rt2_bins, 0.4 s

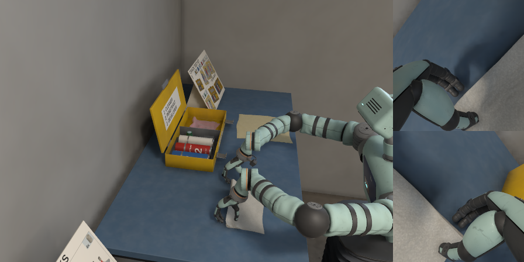R 615 -106 24, -20 0 -98, 98 0 -20, 36, tips 13 15 104, 18 63 105, 3 63 105. L 614 124 22, -21 1 -98, -98 -1 21, 37, tips 13 -15 104, 17 -64 105, 3 -64 105. Base. Camera 565 1129 946, 15 -86 -49, -98 -18 2

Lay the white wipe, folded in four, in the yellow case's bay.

0 133 128 131 128 128 128 142 128 128 128 128 128 128 128 128 128 133 128 131 128 128 128 138 128 128 128 128 128 128 128 128 128 128 128 128
